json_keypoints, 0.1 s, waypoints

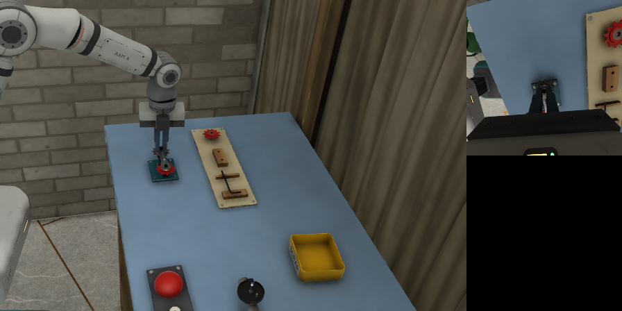R 503 247 59, 0 1 -100, 99 10 0, 7. Camera 529 -864 910, 12 78 -61, 99 -6 11
{"arm": {"points": [503.4, 246.5, 179.3, 489.9, 245.8, 59.3, 516.8, 248.6, 59.3]}}

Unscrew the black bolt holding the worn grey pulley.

{"arm": {"points": [503.9, 246.7, 179.1, 495.7, 241.1, 59.1, 511.7, 253.1, 59.1]}}
